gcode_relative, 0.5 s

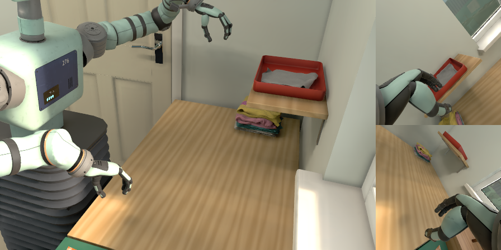R 381 -206 162, 8 6 -99, 81 57 10, 40, tips 12 13 105, 18 66 106, 3 66 105. L 519 276 442, 27 0 -96, -96 0 -27, 40, tips 12 -13 104, 18 -65 105, 3 -65 105. Base. Camera 727 -720 723, -25 82 -52, 95 30 2

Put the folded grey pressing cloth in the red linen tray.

T1 G91 G1 X0.5 Y-0.1 Z-0.2
T2 G91 G1 X0.7 Y-0.1 Z-0.3 A0.0 B0.0 C0.0 S40.1
